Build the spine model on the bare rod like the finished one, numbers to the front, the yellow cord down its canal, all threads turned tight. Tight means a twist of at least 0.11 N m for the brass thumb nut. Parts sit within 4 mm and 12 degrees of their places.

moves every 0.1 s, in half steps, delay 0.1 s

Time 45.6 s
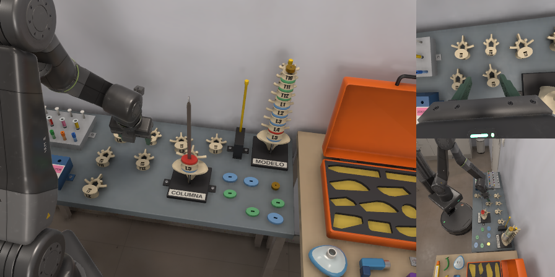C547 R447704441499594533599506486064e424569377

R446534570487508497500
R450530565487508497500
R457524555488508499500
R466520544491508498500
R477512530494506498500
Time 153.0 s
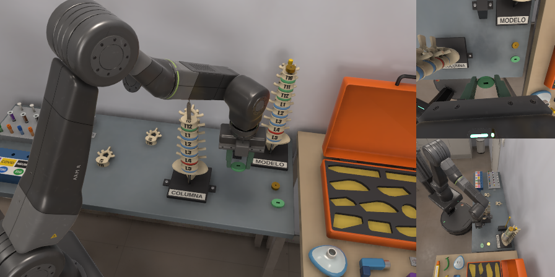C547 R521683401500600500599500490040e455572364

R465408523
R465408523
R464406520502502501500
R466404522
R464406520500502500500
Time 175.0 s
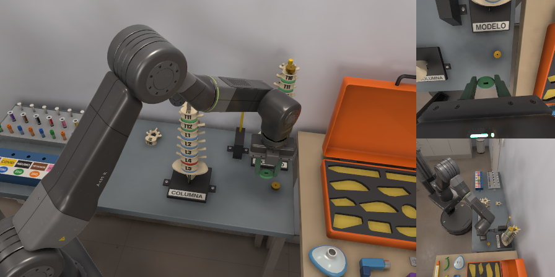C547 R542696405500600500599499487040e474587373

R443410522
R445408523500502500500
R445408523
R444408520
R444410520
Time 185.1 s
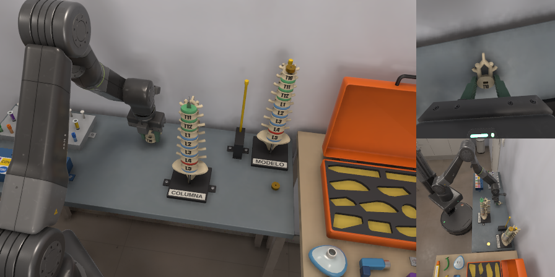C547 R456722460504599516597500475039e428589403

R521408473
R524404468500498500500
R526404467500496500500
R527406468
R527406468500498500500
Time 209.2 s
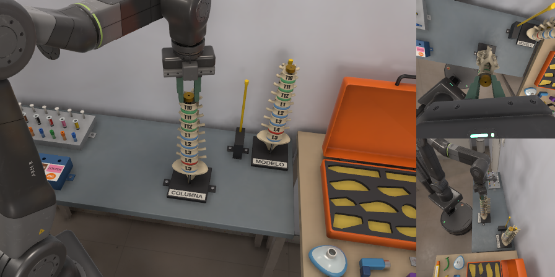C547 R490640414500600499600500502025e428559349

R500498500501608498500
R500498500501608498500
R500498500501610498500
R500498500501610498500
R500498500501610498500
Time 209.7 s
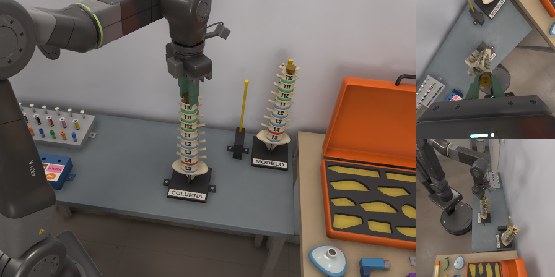C547 R490640414500600499552500414025e428559349

R500498500500610500500
R500498500500608500500
R500498500501608498500
R500498500501610498500
R500498500500610500500
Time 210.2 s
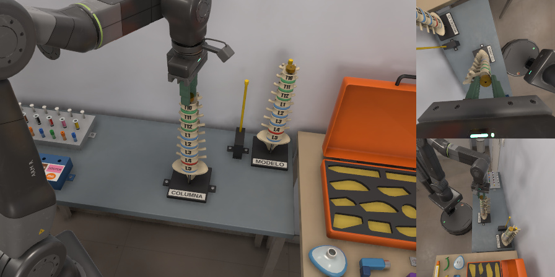C547 R490640414500600500452500412025e428559349

R500498500500610500500
R500498500501610498500
R500498500501608498500
R500498500501608498500
R500498500501602498500
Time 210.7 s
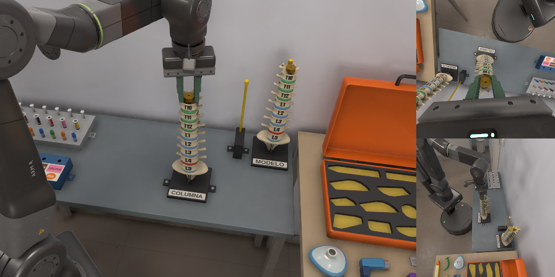C547 R490640414500600500400500498025e428559349

R500498500500564500500
R500498500500522500500
hold
hold
R498498499501498498510
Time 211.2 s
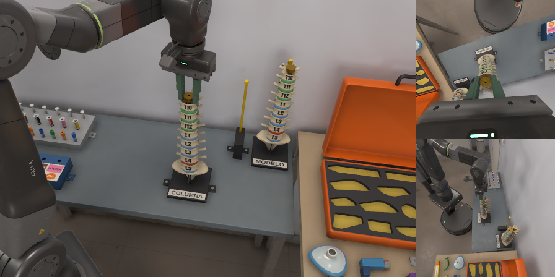C547 R490640414500600500407500536025e428559349

R498498499501498498506
hold
R498498499500500500500
R500500497500476500500
R501500498500430500500
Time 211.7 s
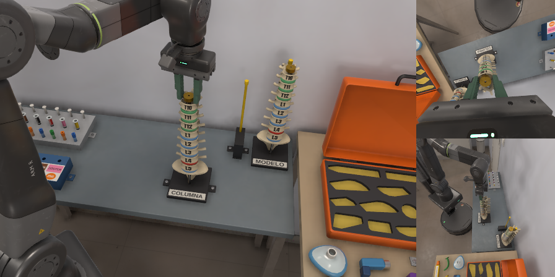C547 R490640414500600500406500534031e428559349

R500498497500400500500
R498498499500392500500
R498500499500392500500
R498500499500390500500
R500498497500390500500
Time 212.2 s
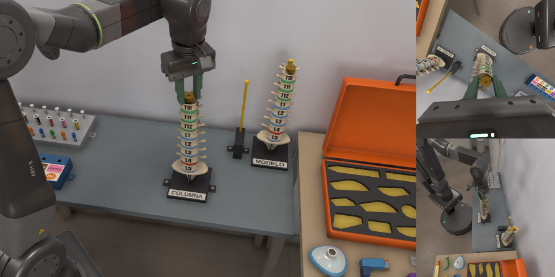C547 R490640414500600500418500443031e428559349

R500498497500392500500
R498500499500392500500
R498500499500390500500
R498498499500390500500
R501498498498392499500
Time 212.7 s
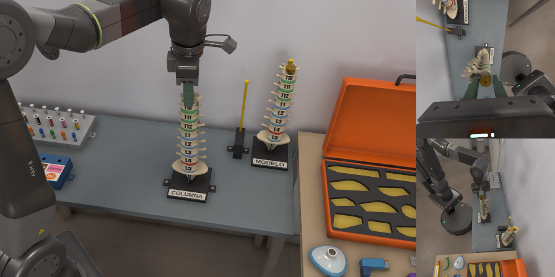C547 R490640414500600500509500400031e428559349

R500498500498392499500
R498500499499390502500
R500500497499390502500
R500498497500390500500
R498498499500390500500
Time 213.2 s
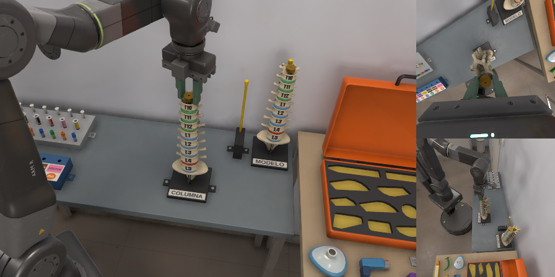C547 R490640414500600499591500458031e428559349

R498498499500392500500
R498500499500392500500
R500500497500390500500
R500498497500390500500
R498498499500392500500
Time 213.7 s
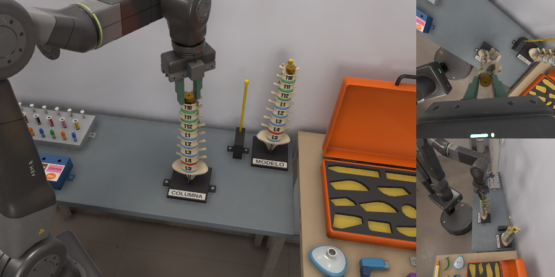C547 R490640414500600500582500557031e428559349

R498498499500392500500
R498500499500390500500
R501500498500390500500
R501500498500392500500
R498498499500392500500
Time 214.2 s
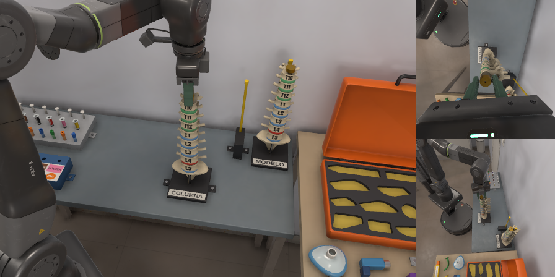C547 R490640414500600500491500600031e428559349

R498498499500390500500
R498498499500416500500
R500500497500460500500
hold
hold
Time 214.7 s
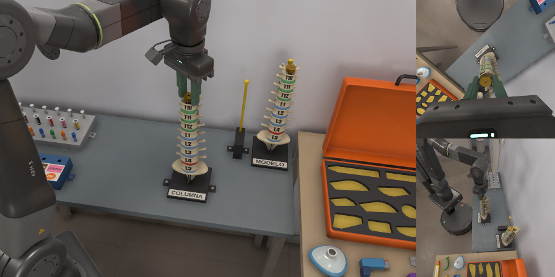C547 R490640414500600500429501570031e428559349

R498498499500502500494
hold
hold
R498500499500500500494
hold
hold
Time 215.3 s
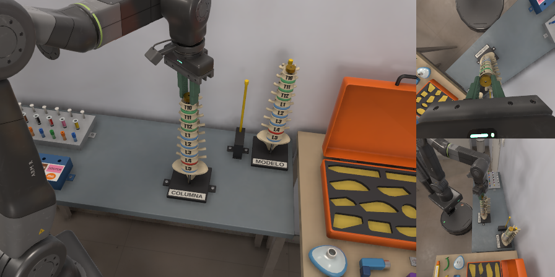C547 R490640414500600499430501571024e428559349

R498500499500524500500
R498500499500570500494
R498500499500600500500
R498500499501608498500
R498500499501608498500
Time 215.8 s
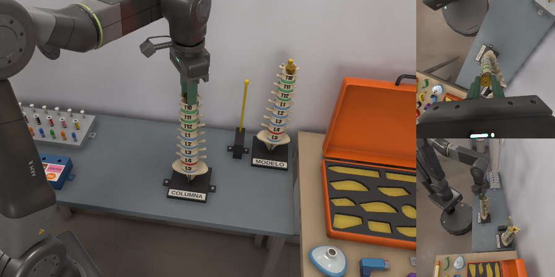C547 R490640414500600499468501595024e428559349

R498500499500608500500
R498498499500610500500
R500498500500610500500
R500498500501608498500
R500498500501610498500
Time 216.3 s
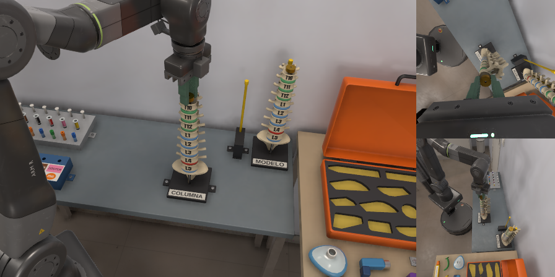C547 R490640414500600499566501575024e428559349

R500498500500610500500
R500498500501608498500
R500498500501608498500
R500498500501610498500
R500498500501610498500
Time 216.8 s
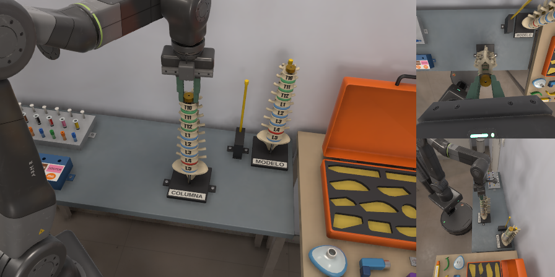C547 R490640414500600499598500481024e428559349

R500498500501610498500
R500498500501610498500
R500498500501608498500
R500498500500608500500
R500498500500610500500
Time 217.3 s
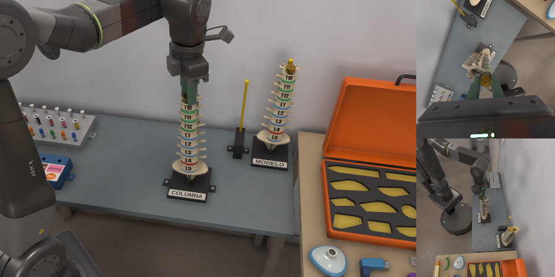C547 R490640414500600499533499406024e428559349

R500498500501610498500
R500498500501610498500
R500498500501610498500
R500498500501608498500
R500498500501608498500
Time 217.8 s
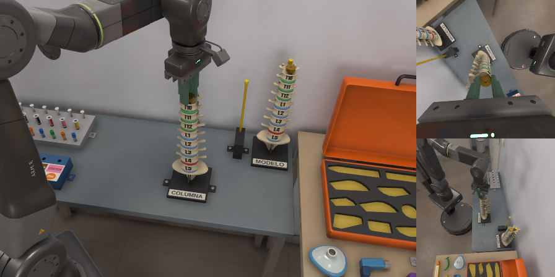C547 R490640414500600500434499425024e428559349

R500498500501610498500
R500498500500610500500
R500498500500610500500
R500498500501584498500
R500498500501538498500
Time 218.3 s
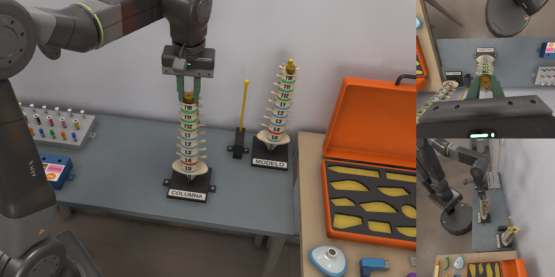C547 R490640414499600500402500519024e428559349

R498498499500510500500
hold
hold
R498498499500498500510
R500498500500500500508
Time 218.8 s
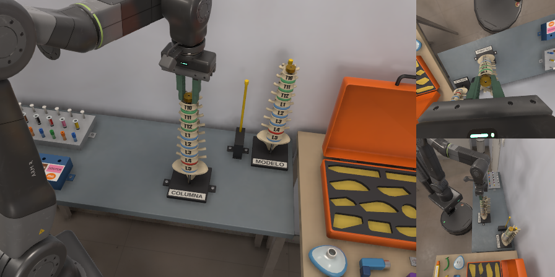C547 R490640414500600500407500536024e428559349

hold
hold
R500500497500474500500
R498500496500430500500
R500498497500400500500
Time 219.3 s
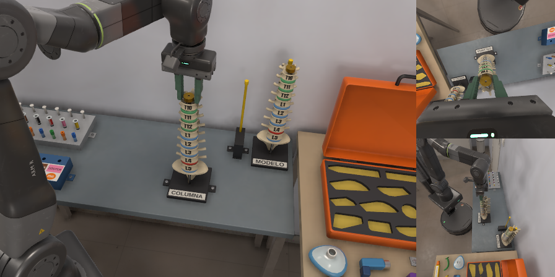C547 R490640414500600500402500521032e428559349

R498498499500392500500
R498500499500392500500
R498500499500390500500
R500498497500390500500
R500498497500392500500
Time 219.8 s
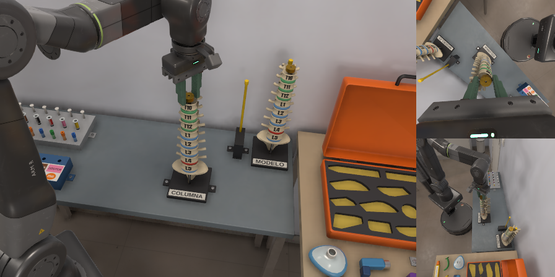C547 R490640414500600499432500427032e428559349

R498498499500392500500
R498500499500390500500
R498500499500390500500
R500498497500392500500
R500498497500392500500
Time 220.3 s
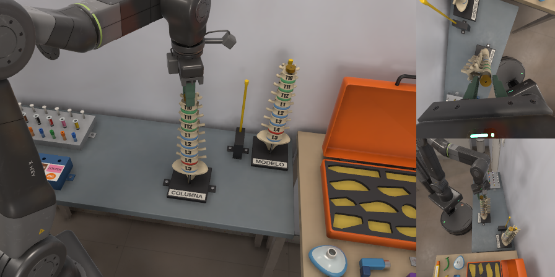C547 R490640414500600500529500404032e428559349

R498500499499390502500
R500500500499390502500
R500498500500390500500
R500498497500392500500
R500498497500392500500
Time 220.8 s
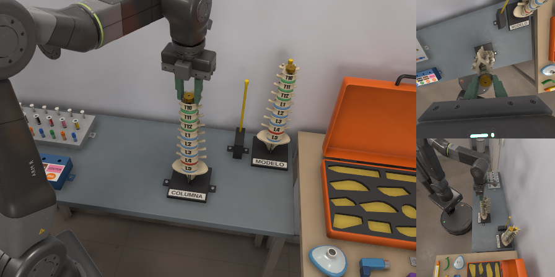C547 R490640414500600500597500477032e428559349

R498500499500390500500
R498500499500390500500
R498498499500392500500
R500498497500392500500
R500498497500390500500
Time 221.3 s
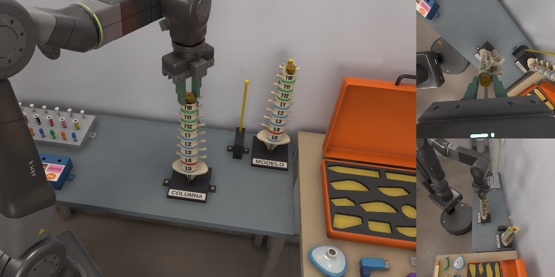C547 R490640414500600499569500573032e428559349

R498500499500390500500
R498500499500390500500
R498498499500392500500
R501498498500392500500
R501500498500390500500
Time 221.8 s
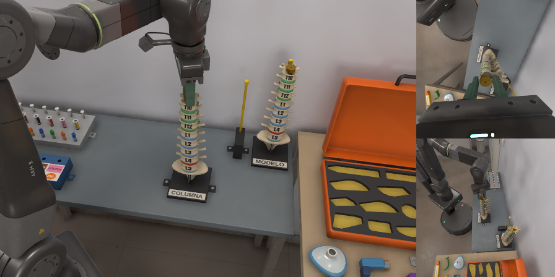C547 R490640414500600499471501596032e428559349

R498500499500416500500
R498498499500460500500
hold
hold
R498500499500502500494
hold
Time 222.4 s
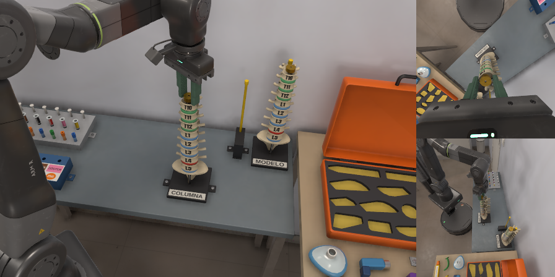C547 R490640414500600499429501571032e428559349

hold
hold
R498498499502500501494
hold
R498498499500500500494
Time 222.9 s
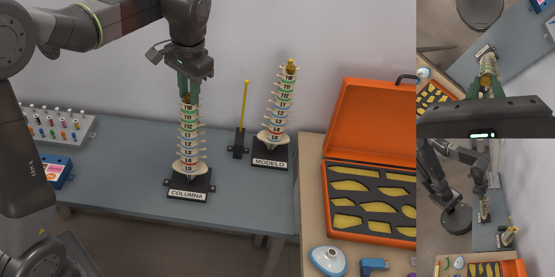C547 R490640414500600500430500571025e428559349

hold
R498498499500524500500
R498498499500568500500
R498498499500600500500
R498498499501608498500
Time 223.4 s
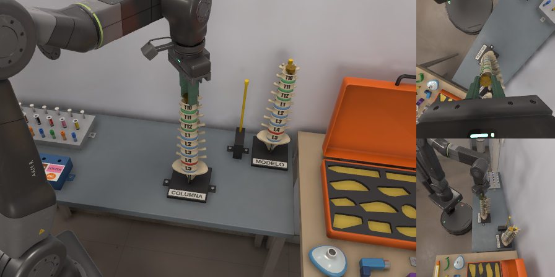C547 R490640414500600500458500591025e428559349

R498498499501608498500
R498498499500610500500
R498498499500610500500
R498498499500610500500
R498498499500610500500
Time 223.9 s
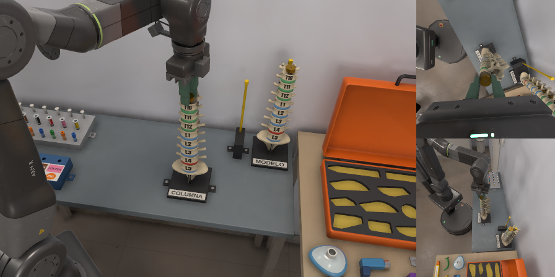C547 R490640414500600499557500582025e428559349

R498498499501608498500
R500498500501608498500
R500498500500610500500
R500498500500610500500
R500498500501610498500
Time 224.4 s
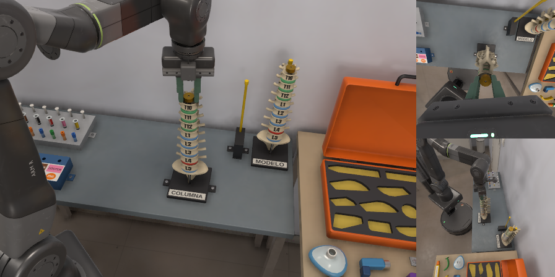C547 R490640414500600499600500491025e428559349

R500498500501608498500
R500498500501608498500
R500498500501610498500
R500498500501610498500
R500498500500610500500
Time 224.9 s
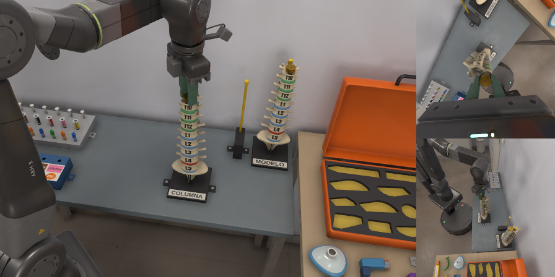C547 R489640414500600499542499409025e428559349

R500498500500610500500
R501498498501608498500
R501498498501608498500
R501498498500610500500
R501498498500610500500
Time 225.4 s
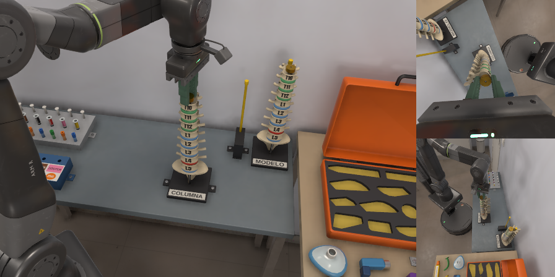C547 R490640414500600500443499418025e428559349

R501498498501610498500
R501498498501610498500
R500498497500608500500
R500498497500608500500
R500498497498584499500
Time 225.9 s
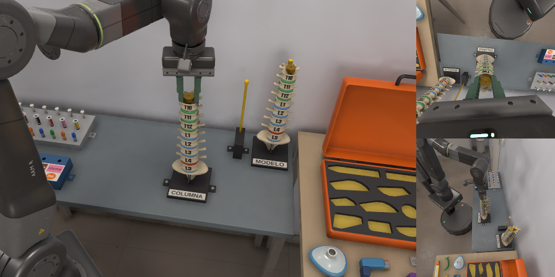C547 R490640414500600500400500508025e428559349

R500498497498540499500
hold
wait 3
R500498497500500500510
R500498497500500500506
hold
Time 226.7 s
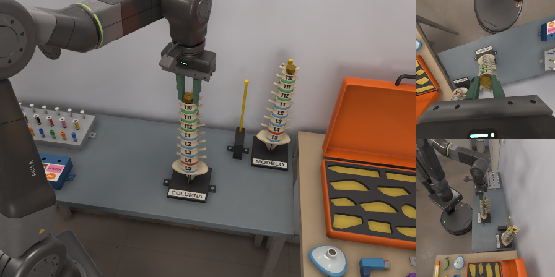C547 R490641414500600500407500536025e428559349

hold
R498498499500476500500
R498498499500430500500
R498498499500400500500
R498500499500392500500
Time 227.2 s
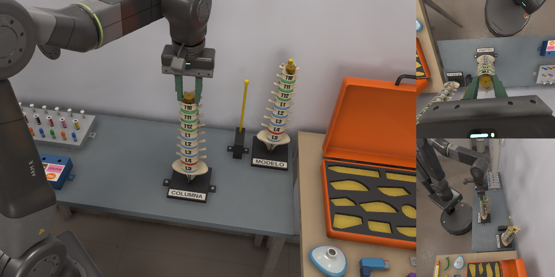C547 R490640414500600499400500502031e428559349

R498500499500392500500
R498500499500392500500
R500498497500390500500
R501498498500390500500
R500498500500392500500
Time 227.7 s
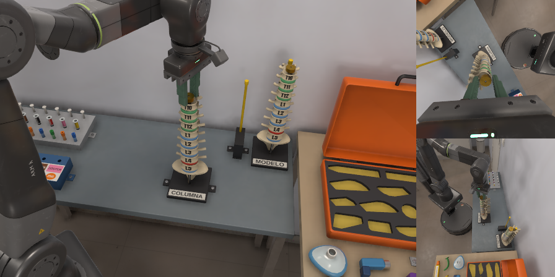C547 R490640414500600500448500414031e428559349

R498500499499392502500
R498500499499390502500
R500500497500390500500
R500498497500392500500
R500498497500392500500
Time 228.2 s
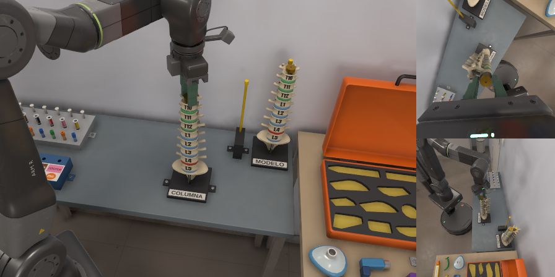C547 R490640414500600500548499412031e428559349

R498500499500390500500
R498498499500390500500
R498498499500390500500
R498500499500392500500
R500500497500392500500
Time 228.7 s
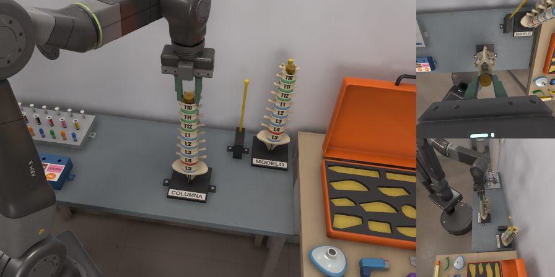C547 R490640414500600500600500498031e428559349

R500498497500390500500
R500498500500416500500
R500498500500460500500
R498500499
hold
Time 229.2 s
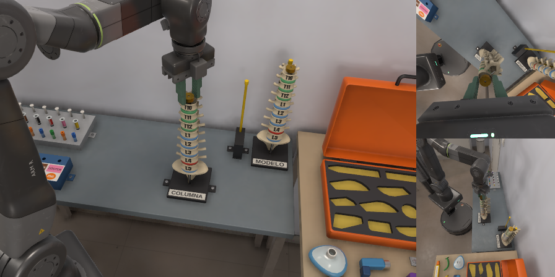C547 R490640414500600500578500563031e428559349

R498498499500502500494
hold
hold
R500500497
R500500497500500500493
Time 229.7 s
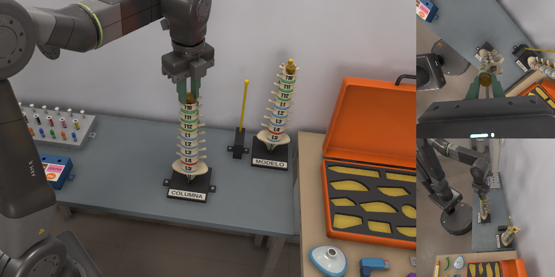C547 R490640414500600500578500563025e428559349

hold
hold
hold
R501500498500524500500
R501500498500568500500
R501500498500600500500
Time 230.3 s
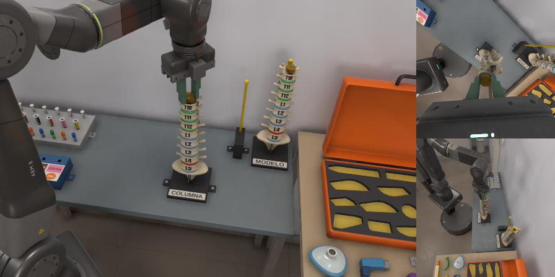C547 R490640414500600500586500550025e428559349

R498500499500610500500
R498500499498610499500
R498500499500608500500
R500498497500608500500
R500498497500610500500
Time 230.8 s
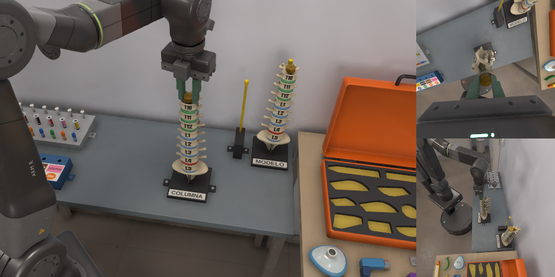C547 R490640414500600500588500452025e428559349

R498498499501610498500
R498498499501610498500
R498498499500610500504
R500500500500610500500
R500500500500610500500
